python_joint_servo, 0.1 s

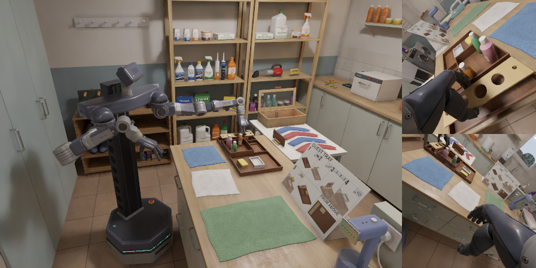R joints 63 94 -62 110 103 -78 2, 421 -160 203, 0 0 -100, 64 76 0, 68, tips 15 6 124, 21 88 126, 4 88 125, -12 89 122, -28 91 109. L joints 62 85 -44 12 80 -94 -87, 478 627 64, -2 -2 -100, -80 60 1, 53, tips 15 -12 124, 23 -79 125, 7 -79 125, -10 -43 56, -22 -42 51. Torso joints 509. Base. Camera 1373 -888 927, -58 69 -45, 76 65 1
right.servo_j([1.093, 1.633, -1.077, 1.926, 1.796, -1.357, 0.030])
right.gripper.move(0.068)
right.move_thumb(0.015, 0.006, 0.124)
right.move_index(0.021, 0.088, 0.126)
right.move_middle(0.004, 0.088, 0.125)
right.move_ring(-0.012, 0.089, 0.122)
right.move_little(-0.028, 0.091, 0.109)
left.servo_j([1.076, 1.483, -0.765, 0.209, 1.404, -1.647, -1.521])
left.gripper.move(0.053)
left.move_thumb(0.015, -0.012, 0.124)
left.move_index(0.023, -0.079, 0.125)
left.move_middle(0.007, -0.079, 0.125)
left.move_ring(-0.010, -0.043, 0.056)
left.move_little(-0.022, -0.042, 0.051)
torso.move(0.509)
base.move(0.000, 0.000, 0.000)

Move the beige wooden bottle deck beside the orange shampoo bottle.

right.move_thumb(0.015, 0.005, 0.124)
right.move_ring(-0.013, 0.089, 0.122)
right.move_little(-0.027, 0.091, 0.109)
left.servo_j([1.079, 1.475, -0.765, 0.223, 1.402, -1.644, -1.515])
left.gripper.move(0.054)
left.move_thumb(0.015, -0.010, 0.124)
left.move_index(0.023, -0.081, 0.125)
left.move_middle(0.007, -0.081, 0.125)
left.move_ring(-0.011, -0.043, 0.056)
left.move_little(-0.021, -0.041, 0.051)
